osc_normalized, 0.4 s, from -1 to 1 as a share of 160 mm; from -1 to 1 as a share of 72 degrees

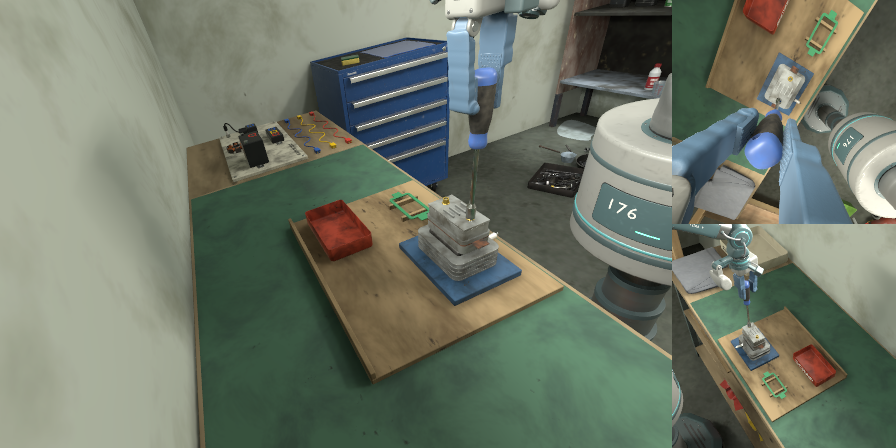R 489 -91 1162, 0 0 -100, -99 -11 0, 33. Base. Camera 862 238 1317, -29 -77 -57, -87 46 -16

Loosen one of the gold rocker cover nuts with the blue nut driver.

[0.055, -0.055, -0.005, 0.004, 0.002, 0.663, 0.62, 0.000, 0.000, 0.000]
